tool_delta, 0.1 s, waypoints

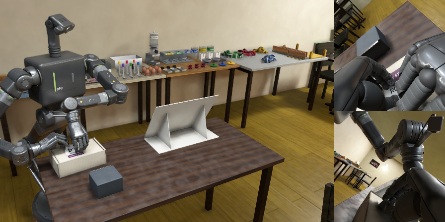R -496 779 1342, 60 57 56, 42 -82 39, 0, tips 13 37 124, 20 53 125, 4 51 125, -12 48 121, -28 50 109. L -431 790 1311, -2 100 2, -57 -3 82, 17, tips 15 -30 124, 21 -62 125, 4 -63 125, -12 -63 122, -28 -65 110. Base. Camera 885, 1 40 92, 100 -3 0

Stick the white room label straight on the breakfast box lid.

R500500499500500500505t501498500i500503501m500503500r500504500l500504500 L499501510499499500501t501498500i501496501m500500500r500500500l500500500 B500500500
